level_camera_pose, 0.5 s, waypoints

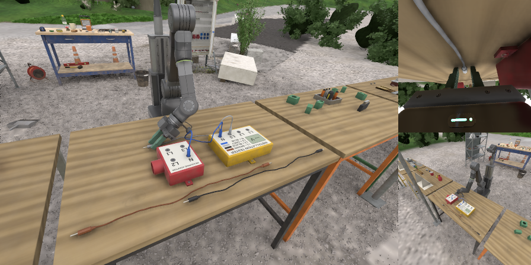R -167 490 622, -66 67 -34, 45 0 -89, 28. Base. Camera 506, 3 56 83, 100 -6 0
R458623405434567466545500411028 B500500500

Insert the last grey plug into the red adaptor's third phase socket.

R458620405435567465546499411000
